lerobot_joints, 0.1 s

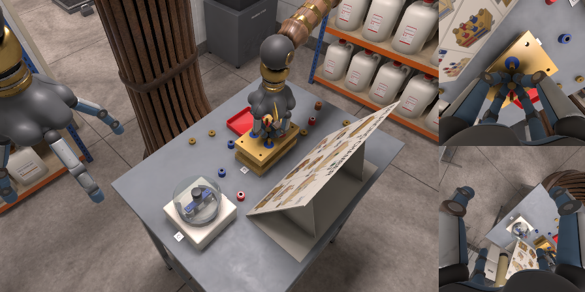R joints 107 106 -84 117 107 -88 -73, 413 -628 372, 0 0 -100, 10 99 0, 195, tips 0 -110 179, 109 0 179, 0 109 179, -109 0 179. L joints 8 90 -107 101 -94 73 -1, 553 -130 111, 0 1 -100, -8 -100 -1, 13, tips 0 16 178, 16 0 178, 0 -17 178, -17 0 178. Torso joints 403. Base. Camera 868 -687 816, -43 46 -78, 76 65 -5
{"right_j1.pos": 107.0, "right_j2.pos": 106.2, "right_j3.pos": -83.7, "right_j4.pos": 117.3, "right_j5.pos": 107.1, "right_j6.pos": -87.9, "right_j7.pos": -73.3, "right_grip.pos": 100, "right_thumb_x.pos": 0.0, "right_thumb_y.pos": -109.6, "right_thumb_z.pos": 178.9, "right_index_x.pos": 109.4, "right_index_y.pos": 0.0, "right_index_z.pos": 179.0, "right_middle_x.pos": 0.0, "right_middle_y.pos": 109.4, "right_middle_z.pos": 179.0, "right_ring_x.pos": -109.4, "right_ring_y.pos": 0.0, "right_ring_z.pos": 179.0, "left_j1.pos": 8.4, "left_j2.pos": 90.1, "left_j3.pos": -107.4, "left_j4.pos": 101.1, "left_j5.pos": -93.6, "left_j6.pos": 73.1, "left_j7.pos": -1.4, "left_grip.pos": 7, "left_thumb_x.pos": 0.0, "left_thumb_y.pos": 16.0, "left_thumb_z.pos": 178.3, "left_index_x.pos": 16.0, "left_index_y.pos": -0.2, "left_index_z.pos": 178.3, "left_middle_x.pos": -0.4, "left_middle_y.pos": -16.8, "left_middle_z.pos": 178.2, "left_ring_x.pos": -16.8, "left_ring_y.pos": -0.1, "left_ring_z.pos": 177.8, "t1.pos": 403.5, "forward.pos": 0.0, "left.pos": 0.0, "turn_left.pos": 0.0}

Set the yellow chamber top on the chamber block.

{"right_j1.pos": 107.1, "right_j2.pos": 106.2, "right_j3.pos": -83.7, "right_j4.pos": 117.3, "right_j5.pos": 107.0, "right_j6.pos": -87.8, "right_j7.pos": -73.3, "right_grip.pos": 100, "right_thumb_x.pos": 0.0, "right_thumb_y.pos": -109.6, "right_thumb_z.pos": 178.9, "right_index_x.pos": 109.4, "right_index_y.pos": 0.0, "right_index_z.pos": 179.0, "right_middle_x.pos": 0.0, "right_middle_y.pos": 109.4, "right_middle_z.pos": 179.0, "right_ring_x.pos": -109.4, "right_ring_y.pos": 0.0, "right_ring_z.pos": 179.0, "left_j1.pos": 8.4, "left_j2.pos": 89.9, "left_j3.pos": -107.6, "left_j4.pos": 101.1, "left_j5.pos": -93.9, "left_j6.pos": 72.9, "left_j7.pos": -1.3, "left_grip.pos": 0, "left_thumb_x.pos": 0.0, "left_thumb_y.pos": -7.5, "left_thumb_z.pos": 162.7, "left_index_x.pos": -17.9, "left_index_y.pos": 0.0, "left_index_z.pos": 154.3, "left_middle_x.pos": 0.5, "left_middle_y.pos": 17.1, "left_middle_z.pos": 153.9, "left_ring_x.pos": 15.6, "left_ring_y.pos": -0.1, "left_ring_z.pos": 155.1, "t1.pos": 403.7, "forward.pos": 0.0, "left.pos": -0.1, "turn_left.pos": 0.0}
